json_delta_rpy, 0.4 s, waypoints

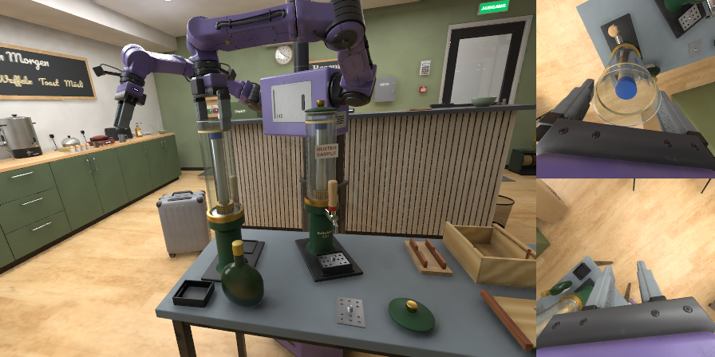R 673 -246 472, 42 1 -91, 0 -100 -1, 36. L 537 56 457, 0 0 -100, 1 100 0, 94. Base. Camera 923 621 498, -69 -67 -29, -68 73 -7

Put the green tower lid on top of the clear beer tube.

{"right": {"position": {"x": 0.0, "y": -0.1, "z": 0.0}}, "left": {"position": {"x": -1.3, "y": 1.3, "z": 22.8}, "rotation": {"roll": 0.0, "pitch": 0.0, "yaw": 0.2}}}
